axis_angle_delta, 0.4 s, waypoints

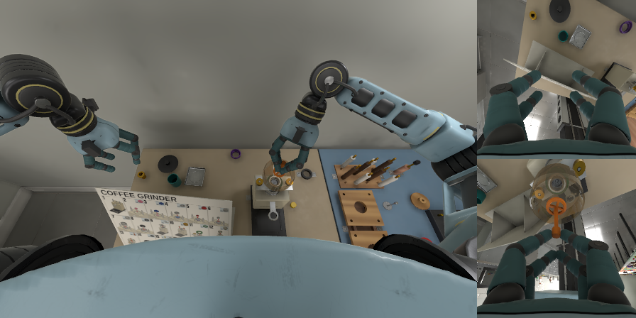R 322 -117 1101, -46 27 -85, -50 -87 -1, 8, tips 19 -12 130, 19 12 131, -19 6 130, -19 -6 130. L 332 298 1125, 0 0 -100, 35 -94 0, 44, tips 19 30 131, 19 -30 131, -19 -31 131, -19 30 131. Base. Head 0 62. Camera 118 1 1524, 47 0 -88, 0 -100 0

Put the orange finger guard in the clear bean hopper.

right position: 0.0 0.1 -4.7; rotation: -0.75 -0.66 0.03 0.6; gripper: 0.0; thumb: 0.0 0.6 -0.2; index: 0.0 -1.0 -0.4; middle: 0.0 -0.8 -0.4; ring: 0.0 0.7 -0.4
left position: 0.0 0.0 0.0; gripper: 4.5; thumb: 0.0 0.0 0.0; index: 0.0 0.0 0.0; middle: 0.0 0.0 0.0; ring: 0.0 0.1 0.0
base: 0.0 0.0 0.0
head: -0.1 0.0
